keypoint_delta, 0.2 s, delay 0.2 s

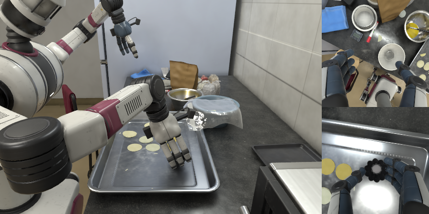R 49 429 628, 36 93 8, 23 0 -97, 46, tips 0 -32 145, 23 29 146, 0 31 147, -23 29 147. L -141 225 1180, 29 95 14, 43 0 -90, 99, tips 0 59 145, 23 -58 147, 0 -58 146, -23 -58 147. Camera 460, 0 40 92, 100 0 0

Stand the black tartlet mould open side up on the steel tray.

R500504500503501485496501514t500502499i500500500m500497500r500500500 L500500500502500496498500504t500500500i500500500m500501500r500500500
